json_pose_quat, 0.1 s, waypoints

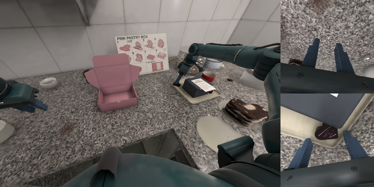R 575 -425 47, 15 13 -98, -67 74 0, 62. L 424 290 139, 34 0 -94, 0 100 0, 31. Base. Head -15 42. Camera 110 -22 413, 72 -19 -67, -26 -97 0
{"right": {"position": [0.575, -0.425, 0.047], "rotation": [0.093, -0.357, 0.929, 0.037], "gripper": 0.062}, "left": {"position": [0.424, 0.290, 0.139], "rotation": [0.174, 0.001, 0.985, 0.001], "gripper": 0.031}, "base": [0.000, 0.000, 0.000], "head": [-0.264, 0.734]}

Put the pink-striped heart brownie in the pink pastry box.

{"right": {"position": [0.576, -0.424, 0.023], "rotation": [0.093, -0.354, 0.930, 0.036]}, "left": {"rotation": [0.179, 0.001, 0.984, 0.000]}, "head": [-0.266, 0.733]}
